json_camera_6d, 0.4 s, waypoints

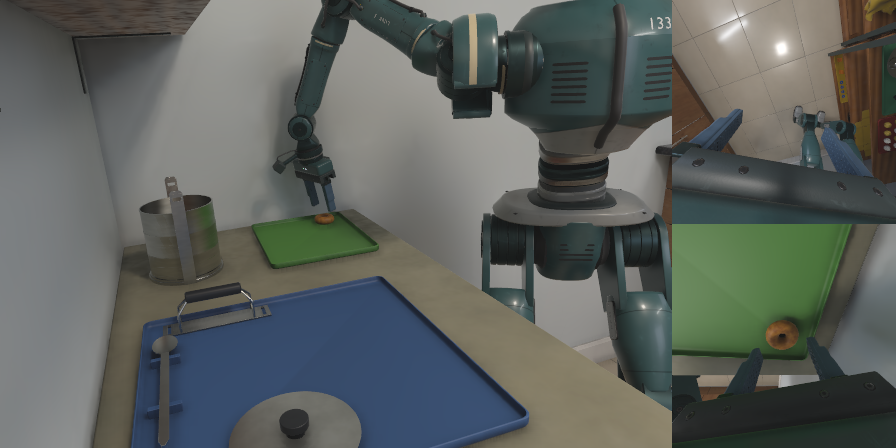R -34 -53 1261, 22 87 43, -61 -22 76, 62. L 762 -59 499, 7 95 30, -98 0 21, 110. Base. Camera 388, -7 -95 -30
{"right": {"position": [-0.034, -0.053, 1.261], "rotation": [-0.761, 0.433, -0.484, -0.609, -0.219, 0.762], "gripper": 0.062}, "left": {"position": [0.762, -0.059, 0.499], "rotation": [-0.200, 0.312, -0.929, -0.977, 0.001, 0.211], "gripper": 0.110}, "base": [0.000, 0.000, 0.000]}

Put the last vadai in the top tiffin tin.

{"right": {"position": [-0.032, -0.016, 1.272], "rotation": [-0.760, 0.433, -0.484, -0.610, -0.218, 0.762], "gripper": 0.062}, "left": {"position": [0.762, -0.059, 0.499], "rotation": [-0.200, 0.312, -0.929, -0.977, 0.001, 0.211], "gripper": 0.110}, "base": [0.000, 0.000, 0.000]}
